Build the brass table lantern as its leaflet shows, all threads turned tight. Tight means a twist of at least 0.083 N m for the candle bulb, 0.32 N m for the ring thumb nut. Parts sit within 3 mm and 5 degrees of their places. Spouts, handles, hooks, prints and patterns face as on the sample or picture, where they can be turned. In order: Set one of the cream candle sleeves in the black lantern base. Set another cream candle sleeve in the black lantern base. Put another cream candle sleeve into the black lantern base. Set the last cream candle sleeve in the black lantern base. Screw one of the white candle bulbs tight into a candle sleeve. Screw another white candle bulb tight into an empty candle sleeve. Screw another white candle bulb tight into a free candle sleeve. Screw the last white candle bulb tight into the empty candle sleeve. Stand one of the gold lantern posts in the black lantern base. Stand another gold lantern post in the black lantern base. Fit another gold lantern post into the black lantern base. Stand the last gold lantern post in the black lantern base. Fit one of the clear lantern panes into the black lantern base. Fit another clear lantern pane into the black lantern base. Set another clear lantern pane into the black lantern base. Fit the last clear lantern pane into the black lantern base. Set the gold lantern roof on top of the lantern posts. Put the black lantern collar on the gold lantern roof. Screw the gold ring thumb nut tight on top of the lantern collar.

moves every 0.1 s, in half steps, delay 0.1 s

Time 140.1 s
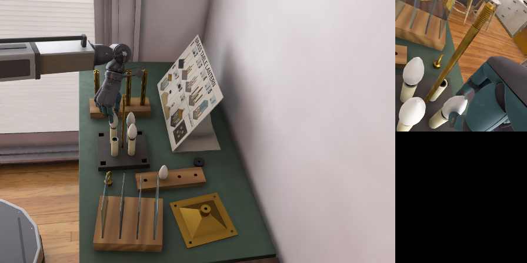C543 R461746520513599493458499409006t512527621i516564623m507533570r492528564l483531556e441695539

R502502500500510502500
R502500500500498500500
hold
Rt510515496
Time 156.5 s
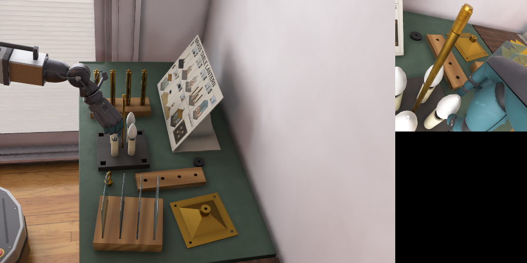C543 R465745503507599513584501446014t513522622i515570623m507533579r492531573l482531565e411693508

R519500519500488498500t503503500l500500502
R515502518t504505500m500501502
R495502521t503506499m500501502
R475502520t502506499
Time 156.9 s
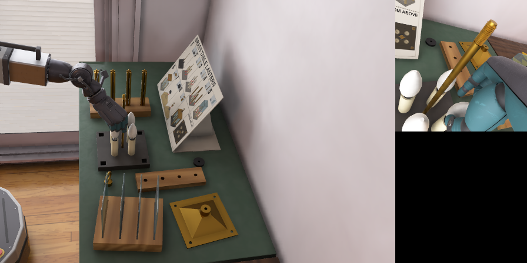C543 R467745508508599513587500450013t516524622i515570623m506534582r492530574l482531567e412693510

R477500505t500501500m500501502r500500501l500501501
R490502488t499499500m500501503
R493504479
R491502478i500497500l501500501
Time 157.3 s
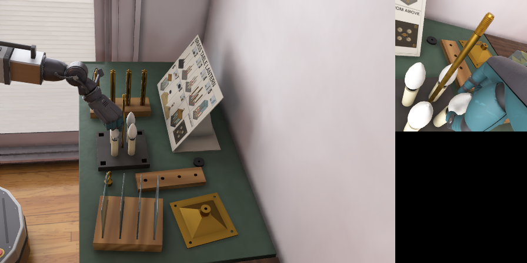C543 R463745507508599513587500450014t516525622i515574623m506535584r492530575l482532567e409693509

R487502480i500496500
R487502482i500495500
R507502479i500495499
R530500476m500500499
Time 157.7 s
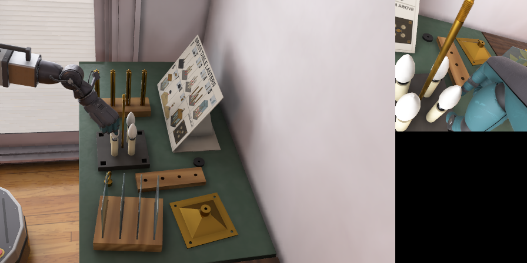C543 R462745502508599513587500450012t516525622i515569623m506535584r492530576l482531568e407693505

R527500494i500501500m500500501r499500500l500501501
R512502514m500501502r499501501l500501502
R507502523500500500500i500502500
R511502524i500501500
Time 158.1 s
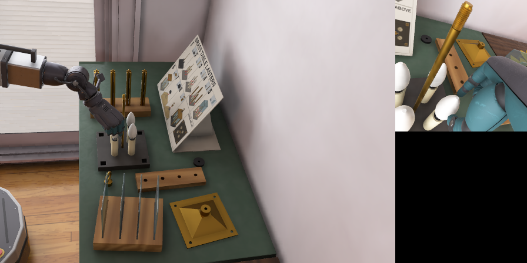C543 R465745503507599513587500450016t513522622i515570623m506536586r491531577l482532569e411693506

R517500521t503503500
R517500519t504504500
R497502522t503506499
R474502522
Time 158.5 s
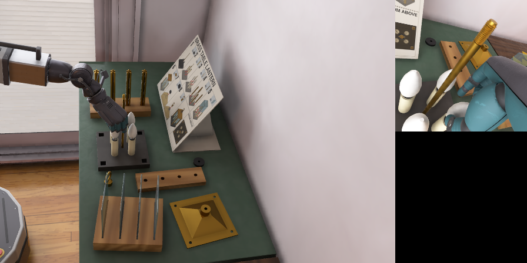C543 R467745508507599513587500450014t516524622i515571623m507536585r491532577l482532569e412693510

R477502507t500501500
R488506488t499499500
R493506479
R491504478t499499500
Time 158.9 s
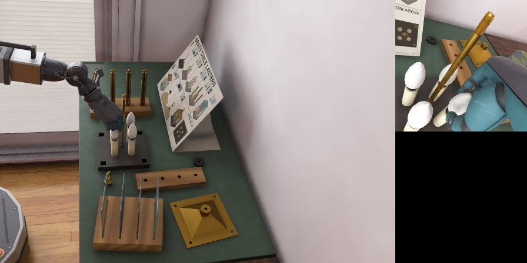C543 R464745506508599513587500450015t516525622i515573623m506536586r491532577l482532569e409693509

R485502482i500497500
R482500485i500496500
R489500492
Ri500495499
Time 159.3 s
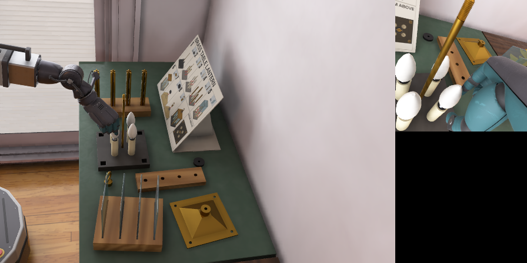C543 R460745503508599513587500450015t515524622i515572623m506536586r491532577l482532569e406693506

hold
hold
R520500487
R537498479
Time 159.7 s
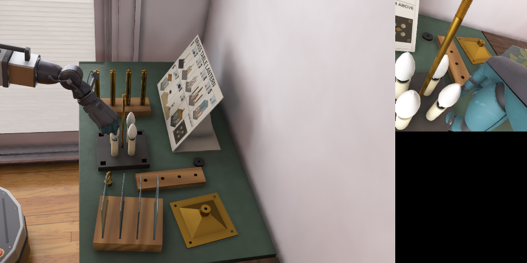C543 R462745502508599513587500450013t515524622i515569622m506536586r491532577l482532569e407693505

R529498494i500501500
R512500514i500502501r500499500
R507500523
R511502524i500501500
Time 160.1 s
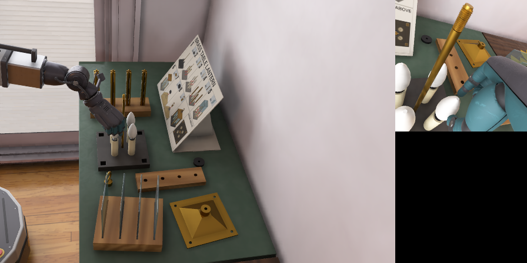C543 R466745503507599513587500450017t513521622i515570623m506536586r491531578l482532570e411693506

R517502519t503504500
R517500519t504505500
R497500522
R474502522t502506499
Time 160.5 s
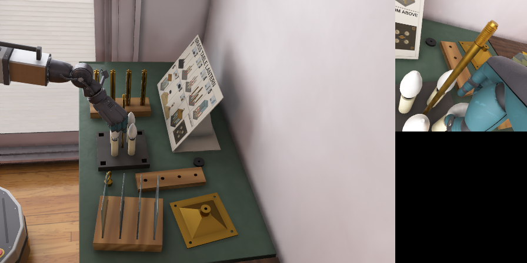C543 R467745508507599513587500450014t516524622i515571623m506536586r491531578l482532570e413693510

R477502507t499501500
R488504488t499499500
R493504479m500500502
R491502478
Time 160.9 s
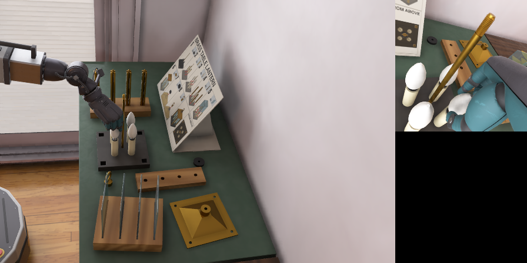C543 R464745507508599513587500450015t516525622i515573623m506536586r491531578l482532570e409693509

R487502480t499499500
R487502482i500497499
R507502479
R530502476i500497499
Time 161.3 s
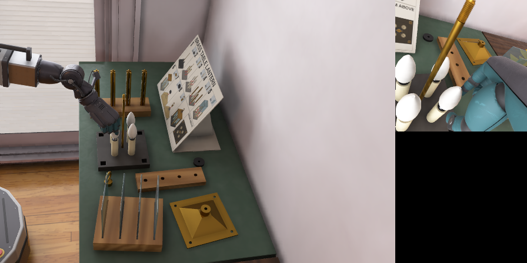C543 R462745502508599513587500450014t515524622i515570623m507536587r491531578l482532570e408693505

R527500492i500500501
R512500514l500500501
R507500523
R511502524t504502500i500501500
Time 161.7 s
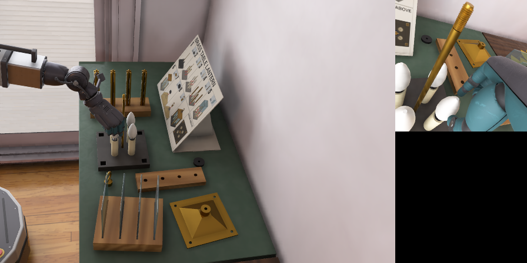C543 R466745503507599513587500450017t512521622i515570623m507536587r491531578l481532570e411693506

R517502521t504504500
R517502519t504505499
R497500522t503506499
R474500522t502505499
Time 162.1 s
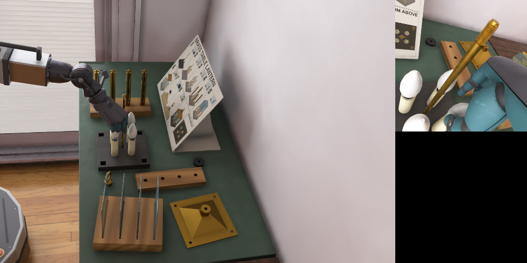C543 R467745508507599513587500450014t516524622i515571623m507536586r491531578l481532570e413693510

R477502507t500501500
R490504488t499499500
R493504479t498498500
R491504478
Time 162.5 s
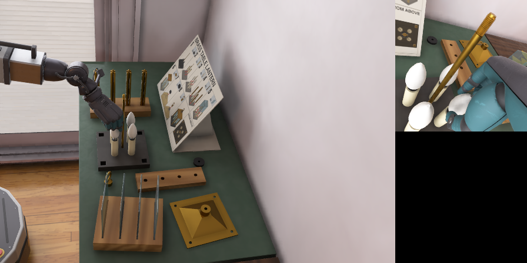C543 R464745507508599513587500450015t516525622i515573623m507536587r491531578l481532570e409693509

R487502480i500498499
R487500482i500497499
R507500479i500496499
R530502478
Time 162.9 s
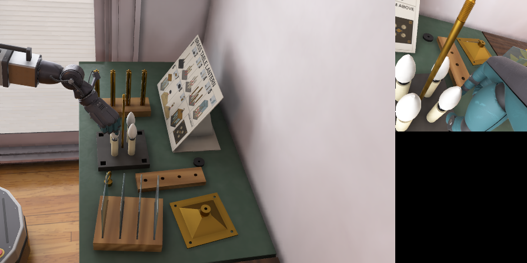C543 R462745502508599513587500450014t515524622i515570622m507536587r491531578l481532570e408693505

R527502494i500500501r500501500
R512500514
R507500523i500501500
R511502522t503502500
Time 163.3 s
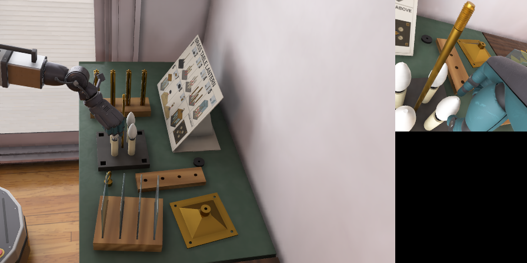C543 R466745503507599513587500450017t512521622i515571623m507536587r491532578l481532570e411693506

R517502519t504504500
R517500519
R497500522t503506500
R474502522t501506500
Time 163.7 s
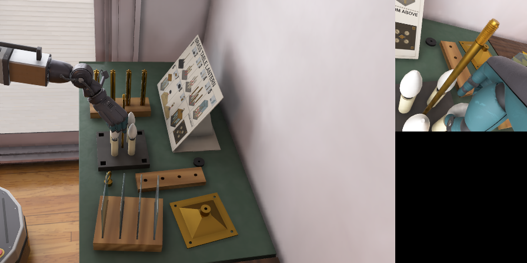C543 R467745508507599513587500450014t516524622i515571623m507536586r491532578l481532570e413693510

R477502507t499501500
R490504488t499499500
R493504479t499498500m499500502
R491502478
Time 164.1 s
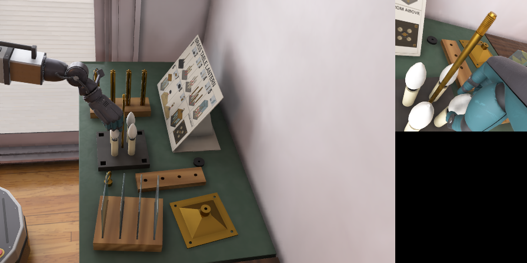C543 R464745507508599513587500450014t516525622i515573623m506536587r491532578l481532570e409693509

R487502480
R484502483
R489502492i500497499
Rm501500499
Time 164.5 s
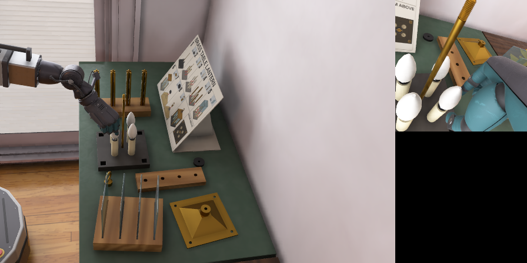C543 R461746503508599513587500450015t516524622i515572623m506536587r491532578l481532570e406694506

R500500500i500497499
hold
R504500499
R520500489
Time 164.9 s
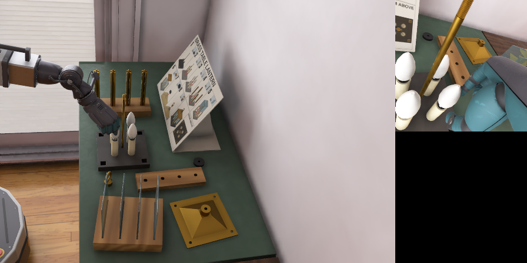C543 R461746503508599513587500450014t516524622i515570622m507536587r491532578l481532570e406693506

R533500481
R525500494i500501501
R510500514498500498500
R509500524
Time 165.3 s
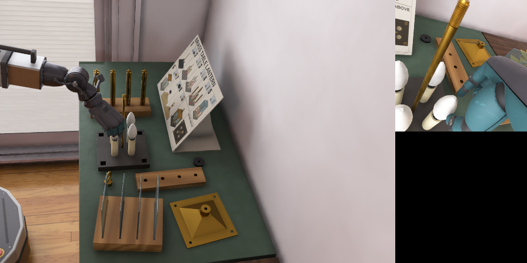C543 R465745502508599513587500450016t513523622i515570623m507536586r491532578l481532570e410694505

R513502522
R517502519t503503499
R515502518t503505499
R495502521t502506499
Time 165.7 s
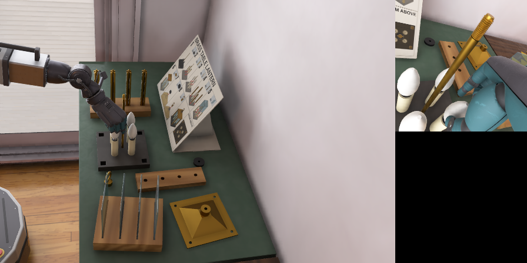C543 R468745507508599513587499450017t515522622i515571623m507536586r491532578l481532570e413694509

R474502522t501505499
R477500507t500501500m499500501
R488502488t499499500
R493504479
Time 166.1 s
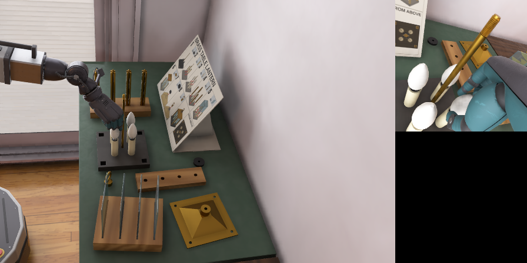C543 R464745508509599513587499450014t516525622i515572623m506536586r491532578l481532570e409694510

R491502478
R487502480
R487502482i500497499
R507502479
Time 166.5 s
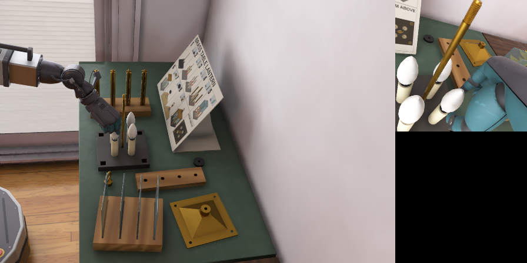C543 R461746504509599513587499450015t515525622i515572623m506536587r491532578l481532570e406694507

R528500476i500497499
R527500492i500501500
R514500514
R509500524
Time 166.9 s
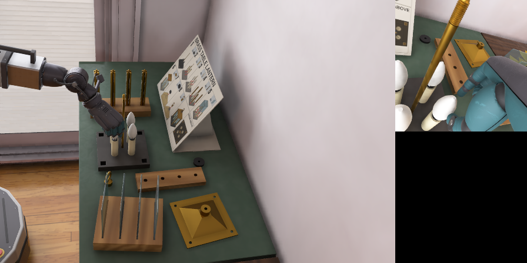C543 R465746502508599513587499450016t512523622i515570623m506536587r491532578l481532570e411694505

R511502524
R515502520t504503500
R515502518t504505500
R497502522t504506500
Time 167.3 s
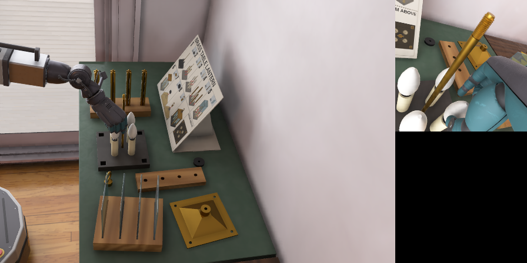C543 R468746507508599513587499450016t515522622i515571623m506536587r491532578l481532570e413694509

R474502522
R475502506t499500500m501500500
R488504488
R495504479m500500501
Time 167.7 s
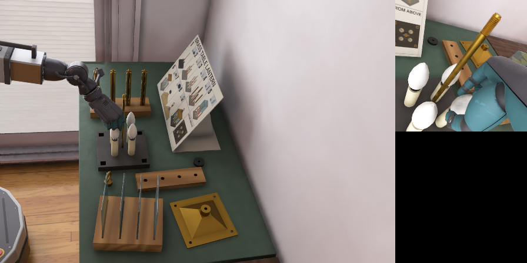C543 R464746508509599513587499450014t516525622i516572623m507536586r491532578l481532570e409694510

R491502476
R485502480
R487500482i499497500
R509500479i499496500
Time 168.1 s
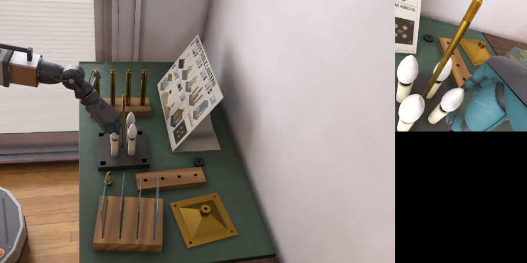C543 R461746503509599513587499450015t515525622i515573623m506536587r491532578l481532570e406694507

R530500478
R527502494i500499500
R512502514i500501500
R509500524
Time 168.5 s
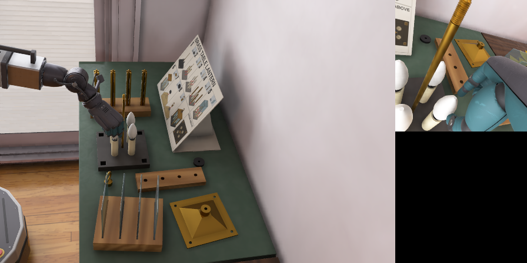C543 R465746502508599513587499450015t513523622i515570623m506536587r491532578l481532570e410694506

R513500522
R517502519t503503499
R515502518t503505499
R495502521t503506499
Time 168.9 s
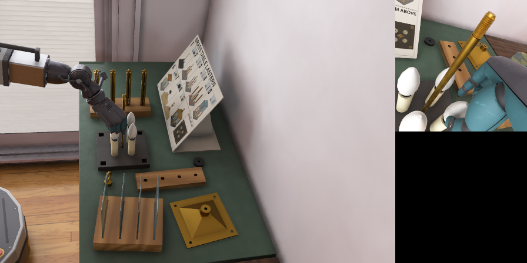C543 R468746507508599513587499450017t515521622i515571623m506536587r491532578l481532570e413694509

R474502522t502505499
R477502507t500501500
R488502488t499499500
R493504479
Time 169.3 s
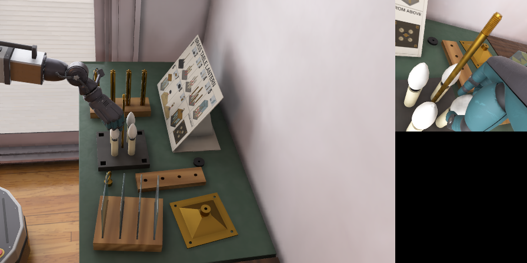C543 R464746508509599513587499450014t516525622i515572623m506536586r491532578l481532570e409694510

R491502478
R487502480i500497500
R484502483
R489500492i500496500
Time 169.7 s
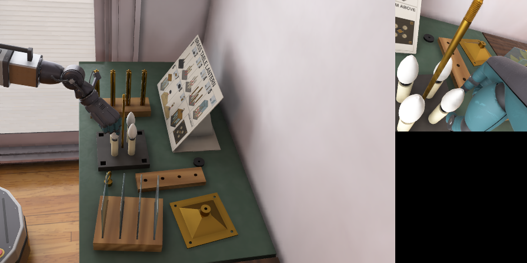C543 R461746504509599513587499450015t515525622i515573623m506536587r491532578l481532570e406694507

hold
R502500500i501496499
hold
R504500499
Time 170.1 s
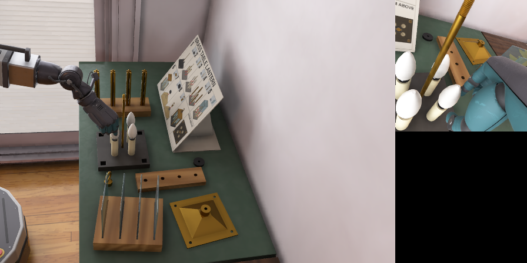C543 R461746503508599513587499450014t515525622i515571623m506536587r491532578l481532570e406694506

R520502487500500502500
R534502479i500498500
R527502494i500501500
R512502514i500502500
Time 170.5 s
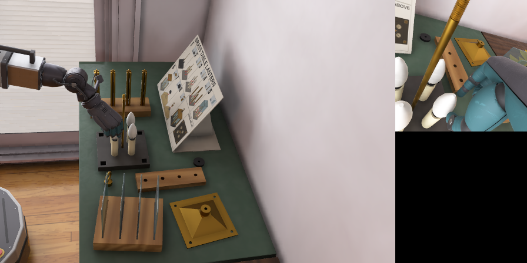C543 R465746501507599513587500450015t514523622i515569622m506536587r491532578l481532570e411694505

R507502521
R511502522
R517502521t504504500
R517502519i499501501
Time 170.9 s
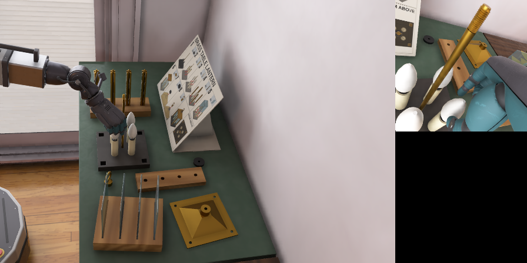C543 R467746505508599513587500450018t514520622i516570622m506536587r491532578l481532570e413694508

R497502522t503507500
R474502522t502506499
R475502506t500501500
R488504488t499499500
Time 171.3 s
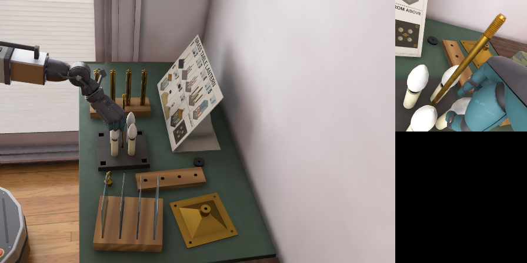C543 R464746509508599512587499450012t517526622i515571623m506536585r491532578l481532570e410694511

R493504479t498498500m500501502
R491502478
R487502480
R487502482i500497499
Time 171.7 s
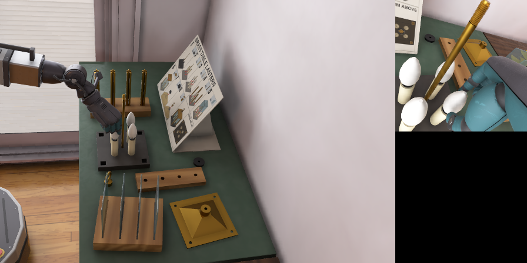C543 R462746504508599513587500450016t515524622i515573623m506537587r491532578l481532570e407694507

R507500479
R530500478m500499499
R527500494i500501500
R512500514
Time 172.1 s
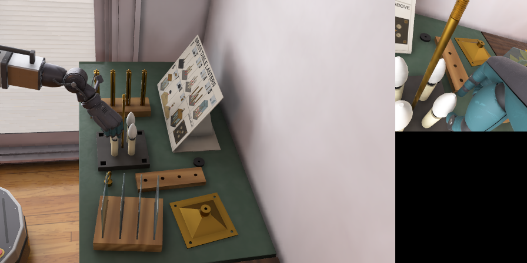C543 R465746501507599513587500450015t513523622i515570622m506536587r491532578l481532570e411694505

R503502521
R501502518t504502500
R498502512
R497502508t504503500
